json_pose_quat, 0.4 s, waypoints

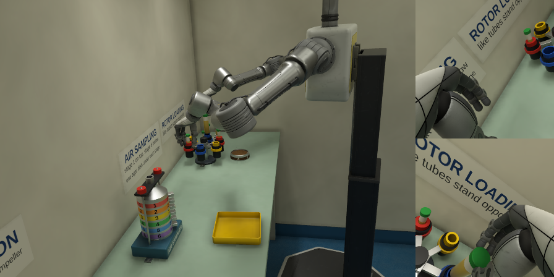R 716 -136 1067, 0 0 -100, 99 15 0, 27, tips 15 29 134, 26 72 135, 6 71 135, -11 46 60. L 600 278 1051, 0 -1 -100, -96 28 0, 49, tips 13 -18 134, 25 -83 135, 7 -84 136, -11 -43 71. Base. Camera -153 1537 1589, 43 -84 -33, -90 -44 -8
{"right": {"position": [0.716, -0.136, 1.067], "rotation": [0.000, -0.651, -0.759, 0.002], "gripper": 0.027, "thumb": [0.015, 0.029, 0.134], "index": [0.026, 0.072, 0.135], "middle": [0.006, 0.071, 0.135], "ring": [-0.011, 0.046, 0.060]}, "left": {"position": [0.600, 0.278, 1.051], "rotation": [0.001, 0.601, -0.799, 0.002], "gripper": 0.049, "thumb": [0.013, -0.018, 0.134], "index": [0.025, -0.083, 0.135], "middle": [0.007, -0.084, 0.136], "ring": [-0.011, -0.043, 0.071]}, "base": [0.000, 0.000, 0.000]}

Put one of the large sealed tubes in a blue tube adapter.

{"right": {"position": [0.717, -0.138, 1.040], "gripper": 0.012, "thumb": [0.015, 0.041, 0.131], "index": [0.025, 0.064, 0.133], "middle": [0.006, 0.066, 0.133]}, "left": {"position": [0.600, 0.277, 1.052], "gripper": 0.048, "index": [0.025, -0.084, 0.136]}}
